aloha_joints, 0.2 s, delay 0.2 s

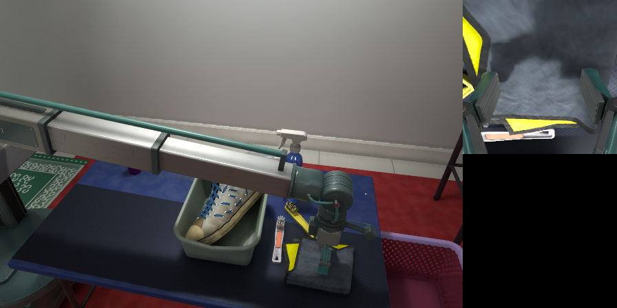R joints 0 83 249 281 0 -84 0, 1034 -5 41, 0 0 -100, 0 -100 0, 77. Torso joints 341. Camera 950 -634 812, -19 78 -59, 97 22 -2
[0.005, 1.457, 0.249, 0.281, 0.000, -1.459, -0.005, 0.80, 0.341]

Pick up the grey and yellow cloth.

[0.005, 1.437, 0.251, 0.283, 0.000, -1.437, -0.004, 0.80, 0.341]
